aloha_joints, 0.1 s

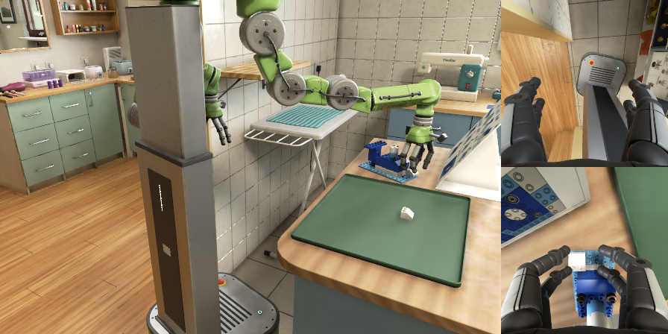R joints 33 26 43 24 142 114 -61, 545 -494 51, 0 0 -100, -99 16 0, 41, tips 19 -29 147, 18 29 146, -18 29 147, -18 -29 147. L joints 1 -48 18 147 109 160 -151, 193 199 78, 0 1 -100, 18 -98 0, 126, tips 18 74 147, 18 -74 147, -18 -74 147, -18 74 147. Torso joints 753. Base. Camera -705 -986 549, 63 68 -38, 73 -69 -1
[0.013, -0.834, 0.314, 2.564, 1.908, 2.790, -2.638, 1.00, 0.018, 0.074, 0.147, 0.018, -0.074, 0.147, -0.018, -0.074, 0.147, -0.018, 0.074, 0.147, 0.568, 0.449, 0.759, 0.422, 2.482, 1.991, -1.060, 0.33, 0.019, -0.029, 0.147, 0.018, 0.029, 0.146, -0.018, 0.029, 0.147, -0.018, -0.029, 0.147, 0.753, 0.000, 0.000, 0.000]

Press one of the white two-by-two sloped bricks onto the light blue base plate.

[0.014, -0.834, 0.315, 2.562, 1.907, 2.791, -2.640, 1.00, 0.018, 0.074, 0.147, 0.018, -0.074, 0.147, -0.018, -0.074, 0.147, -0.018, 0.074, 0.147, 0.581, 0.382, 0.819, 0.445, 2.466, 2.021, -1.090, 0.33, 0.019, -0.029, 0.147, 0.018, 0.029, 0.147, -0.018, 0.029, 0.147, -0.018, -0.029, 0.147, 0.753, 0.000, 0.000, 0.000]
